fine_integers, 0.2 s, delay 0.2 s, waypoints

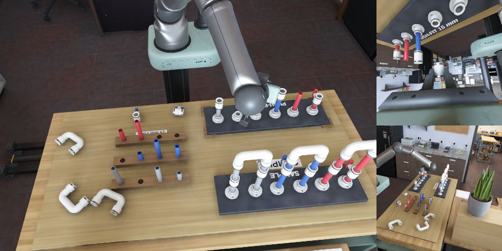R 468 277 182, -74 42 -52, -49 -87 -1, 23. Base. Camera 1077 13 803, -60 2 -80, 8 100 -4
46816,27723,18158,-24556,6370,13753,2321,0,0,0

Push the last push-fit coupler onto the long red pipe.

47284,37491,17957,-24505,6401,13803,10,1,-53,0
